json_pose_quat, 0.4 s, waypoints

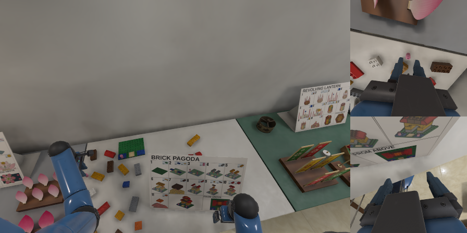R 232 -221 79, 0 0 -100, -3 -100 0, 94. L 450 489 58, 1 -1 -100, 97 23 1, 30. Base. Camera 110 1 852, 68 0 -73, 0 -100 0
{"right": {"position": [0.232, -0.221, 0.079], "rotation": [0.000, 1.000, -0.015, 0.001], "gripper": 0.094}, "left": {"position": [0.450, 0.489, 0.058], "rotation": [0.004, 0.619, 0.785, 0.000], "gripper": 0.030}, "base": [0.000, 0.000, 0.000]}

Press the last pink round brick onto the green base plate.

{"left": {"position": [0.449, 0.492, 0.055], "rotation": [0.002, 0.619, 0.786, 0.001]}}
